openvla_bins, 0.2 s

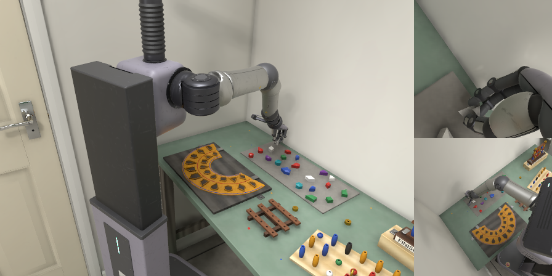R 324 13 1473, -1 87 49, 76 -31 57, 7, tips 13 29 104, 21 49 105, 4 48 105, -9 34 50. Base. Camera 1527, 1 -87 -49

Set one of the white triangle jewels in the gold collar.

105 124 116 128 116 121 0 128 128 128 128 128 128 128 127 128 128 129 127 128 128 128
